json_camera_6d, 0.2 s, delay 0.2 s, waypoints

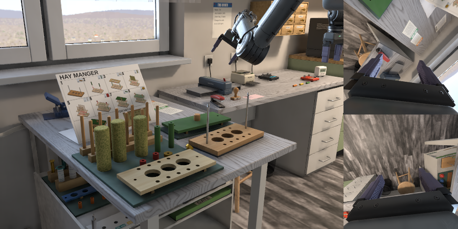R 760 -265 1525, 0 95 30, -82 18 -55, 94. L 247 -287 1558, -44 68 59, -79 -60 9, 94. Base. Camera 1253, 0 -95 -30
{"right": {"position": [0.760, -0.265, 1.525], "rotation": [0.578, 0.246, -0.778, -0.816, 0.176, -0.550], "gripper": 0.094}, "left": {"position": [0.247, -0.287, 1.558], "rotation": [-0.416, 0.423, -0.805, -0.794, -0.601, 0.094], "gripper": 0.094}, "base": [0.000, 0.000, 0.000]}

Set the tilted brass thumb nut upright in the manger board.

{"right": {"position": [0.759, -0.265, 1.525], "rotation": [0.578, 0.246, -0.778, -0.816, 0.177, -0.550], "gripper": 0.094}, "left": {"position": [0.215, -0.304, 1.562], "rotation": [-0.742, 0.131, -0.658, -0.454, -0.820, 0.348], "gripper": 0.094}, "base": [0.000, 0.000, 0.000]}
